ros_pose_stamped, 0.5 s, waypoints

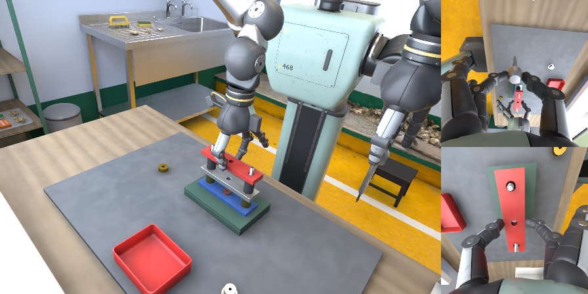R 526 17 149, 0 0 -100, -100 10 0, 35, tips 0 -27 146, 23 101 131, 0 25 147, -23 102 129. L 514 290 295, 0 -1 -100, 99 -10 1, 20, tips 0 21 145, 23 -78 145, 0 -17 146, -23 -78 145. Base. Camera 997 300 532, -70 -47 -54, -60 80 8
right_pose: {position: {x: 0.5257, y: 0.0173, z: 0.1491}, orientation: {x: 0.671, y: -0.741, z: 0.001, w: 0.002}}
right_gripper: {position: 0.0345}
right_thumb: {thumb_x: 0.0000, thumb_y: -0.0270, thumb_z: 0.1456}
right_index: {index_x: 0.0230, index_y: 0.1010, index_z: 0.1307}
right_middle: {middle_x: 0.0000, middle_y: 0.0253, middle_z: 0.1473}
right_ring: {ring_x: -0.0230, ring_y: 0.1024, ring_z: 0.1289}
left_pose: {position: {x: 0.5139, y: 0.2901, z: 0.2953}, orientation: {x: 0.742, y: 0.671, z: -0.002, w: 0.005}}
left_gripper: {position: 0.0202}
left_thumb: {thumb_x: 0.0000, thumb_y: 0.0206, thumb_z: 0.1446}
left_index: {index_x: 0.0230, index_y: -0.0779, index_z: 0.1448}
left_middle: {middle_x: 0.0000, middle_y: -0.0173, middle_z: 0.1462}
left_ring: {ring_x: -0.0230, ring_y: -0.0780, ring_z: 0.1447}
base: {forward: 0.0000, left: 0.0000, turn_left: 0.000}

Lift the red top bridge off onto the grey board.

right_pose: {position: {x: 0.5259, y: 0.0168, z: 0.1651}, orientation: {x: 0.671, y: -0.741, z: 0.001, w: 0.002}}
right_gripper: {position: 0.0169}
right_thumb: {thumb_x: 0.0000, thumb_y: -0.0043, thumb_z: 0.1367}
right_index: {index_x: 0.0230, index_y: 0.0915, index_z: 0.1380}
right_middle: {middle_x: 0.0000, middle_y: -0.0074, middle_z: 0.1326}
right_ring: {ring_x: -0.0230, ring_y: 0.0930, ring_z: 0.1371}
left_pose: {position: {x: 0.5144, y: 0.2901, z: 0.2955}, orientation: {x: 0.742, y: 0.671, z: -0.001, w: 0.005}}
left_gripper: {position: 0.0053}
left_thumb: {thumb_x: 0.0000, thumb_y: 0.0076, thumb_z: 0.1396}
left_index: {index_x: 0.0230, index_y: -0.0788, index_z: 0.1446}
left_middle: {middle_x: 0.0000, middle_y: 0.0024, middle_z: 0.1374}
left_ring: {ring_x: -0.0230, ring_y: -0.0788, ring_z: 0.1446}
base: {forward: 0.0000, left: -0.0001, turn_left: 0.000}
